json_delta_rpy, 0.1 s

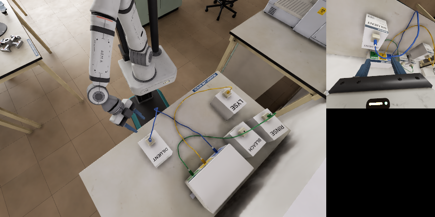R 443 -179 291, 49 39 -78, -61 79 1, 60. Base. Camera 689 -173 927, -38 19 -91, 45 89 0

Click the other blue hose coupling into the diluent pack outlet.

{"done": true}
